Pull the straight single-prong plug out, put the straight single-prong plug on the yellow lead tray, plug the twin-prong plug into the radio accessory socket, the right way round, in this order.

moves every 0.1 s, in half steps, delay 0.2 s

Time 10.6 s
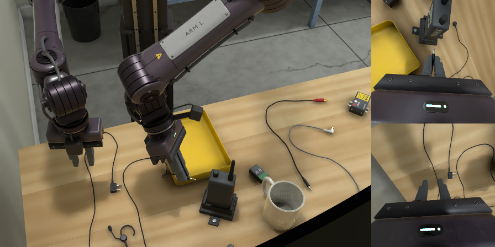C548 R441696391500600500600500507024e414631476 L499697382535588468474476406006e536592415

L517490574510466525500
L519490583513460524500
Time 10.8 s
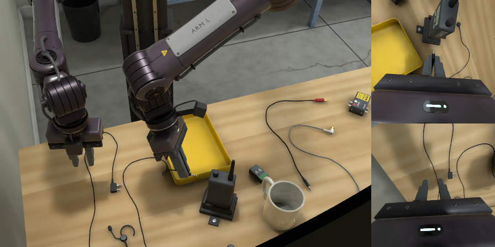C548 R441696391500600500600500507024e414631476 L500696386531591472483476404006e542591416

L521490583515460522500
L519494585518460521500
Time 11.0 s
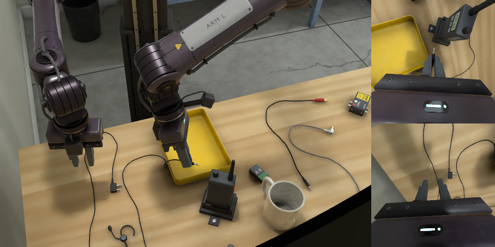C548 R441696390500600500600500507024e414631476 L502695392527594477495478403006e547592418

L517500584516460518500e556506532
L514522578516462512500
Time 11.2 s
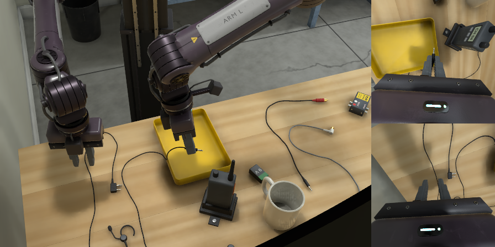C548 R441696391500600500600500507024e414631476 L505694404520597488516485402006e558593423

L511544564517466508500
L508562545514476501500
